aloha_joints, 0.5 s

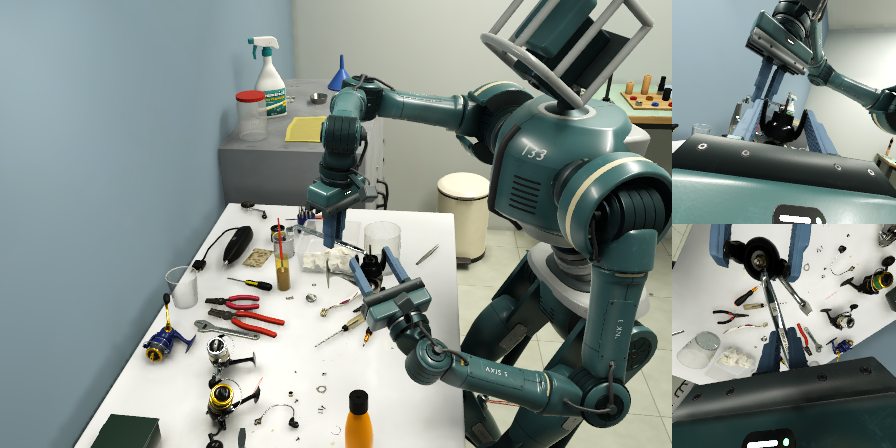R joints 102 12 -88 83 -84 96 -55, 478 1 1022, 9 -3 -100, 80 60 6, 12. L joints 6 18 -9 108 -52 57 -76, 424 70 1009, 20 -88 43, -98 -18 9, 56. Torso joints 353. Base. Camera 691 967 1609, -19 -85 -49, -97 23 -2
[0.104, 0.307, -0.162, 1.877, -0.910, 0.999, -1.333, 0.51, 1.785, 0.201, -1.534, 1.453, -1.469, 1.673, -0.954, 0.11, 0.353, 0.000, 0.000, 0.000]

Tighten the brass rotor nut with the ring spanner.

[0.089, 0.307, -0.160, 1.897, -0.927, 0.970, -1.334, 0.42, 1.782, 0.172, -1.527, 1.398, -1.480, 1.666, -1.102, 0.00, 0.354, 0.000, 0.000, 0.000]
